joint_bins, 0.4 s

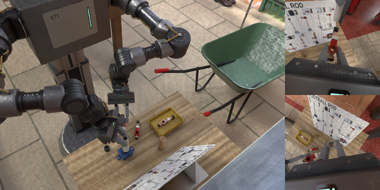R joints 93 25 -95 98 -58 -13 -65, 612 -63 377, 37 38 -85, 71 -70 0, 22. L joints 78 13 -97 122 -71 -60 -22, 496 -1 312, 64 -36 -68, -49 -87 0, 27. Torso joints 858. Base. Camera 996 -278 1169, -51 38 -77, 58 81 2

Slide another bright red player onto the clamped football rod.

128 129 128 128 128 128 128 0 110 132 124 115 159 115 93 0 128 128 128 128
